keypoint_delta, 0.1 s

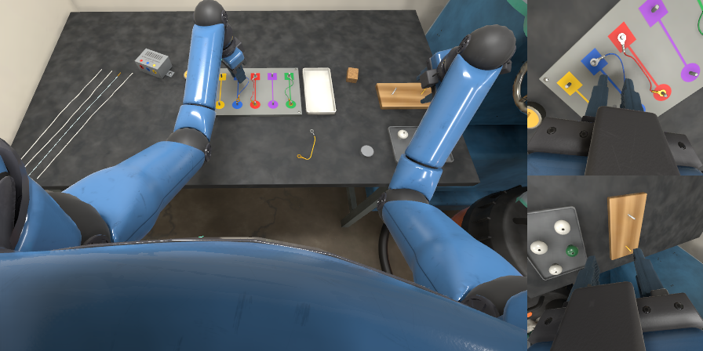R 421 516 473, 17 89 43, -18 -40 90, 50. L -81 619 621, 20 96 17, 65 0 -76, 22. Camera 682, 0 92 40, 100 0 0

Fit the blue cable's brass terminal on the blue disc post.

R500500500 L506502478494500523477501503
